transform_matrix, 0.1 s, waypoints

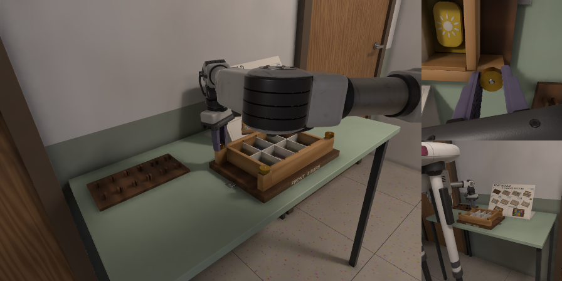R 726 171 84, 0 0 -100, -25 97 0, 25. Base. Camera 168 612 445, 73 -53 -44, -61 -79 -7
matrix: -0.968 -0.250 -0.001 0.726 -0.250 0.968 -0.003 0.171 0.002 -0.003 -1.000 0.084; gripper: 0.025
base: 0.000 0.000 0.000

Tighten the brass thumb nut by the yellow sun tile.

matrix: -0.988 0.157 -0.001 0.726 0.157 0.988 -0.011 0.171 -0.001 -0.011 -1.000 0.084; gripper: 0.035
